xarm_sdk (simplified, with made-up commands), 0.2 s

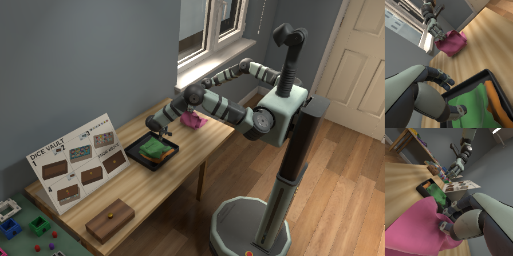R 560 -29 111, 0 44 -90, 4 90 44, 0, tips 13 35 103, 20 47 105, 5 46 104, -8 36 47. L 518 292 143, 3 -8 -100, -34 94 -9, 40, tips 13 -13 104, 20 -66 105, 5 -66 105, -9 -33 55. Base. Camera -263 1276 1194, 41 -67 -62, -82 -57 8
right.set_servo_cartesian([559.7, -29.4, 111.0, 154.0, -1.0, 178.1])
right.set_gripper_position(0)
right.move_thumb(12.9, 35.2, 102.9)
right.move_index(19.8, 46.8, 105.1)
right.move_middle(4.6, 45.9, 104.0)
right.move_ring(-8.2, 36.4, 46.9)
left.set_servo_cartesian([518.1, 291.6, 142.8, -175.0, 0.1, -159.9])
left.set_gripper_position(422)
left.move_thumb(12.5, -13.2, 104.4)
left.move_index(19.9, -65.9, 105.4)
left.move_middle(5.3, -65.7, 105.5)
left.move_ring(-8.6, -33.5, 55.4)
base.move(0.0, 0.0, 0.0)

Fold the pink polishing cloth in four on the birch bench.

right.set_servo_cartesian([559.6, -39.1, 106.4, 151.5, -0.9, 178.2])
right.move_thumb(14.8, 47.3, 98.0)
right.move_index(18.6, 39.3, 102.1)
right.move_middle(5.0, 41.2, 102.1)
right.move_ring(-8.2, 36.4, 46.8)
left.set_servo_cartesian([518.1, 291.4, 142.8, -175.0, 0.1, -159.9])
left.move_thumb(12.6, -13.0, 104.4)
left.move_index(19.8, -65.9, 105.4)
left.move_middle(5.3, -65.1, 105.4)
left.move_ring(-8.6, -33.4, 55.4)
